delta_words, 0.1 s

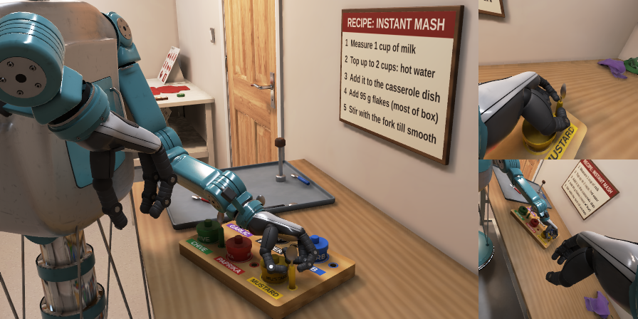R -137 228 520, 0 100 1, 68 0 73, 28, tips 15 26 125, 24 68 125, 6 69 125. L 79 470 749, 10 65 -75, -99 1 -12, 9, tips 18 -29 107, 18 -62 108, 7 -44 68. Base. Camera 530, -1 31 95, 100 5 0

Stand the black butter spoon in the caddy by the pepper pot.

R right 0 close 1t500500500 L up 1 away 1 close 1t500499500i499499500m500500504 B500500500
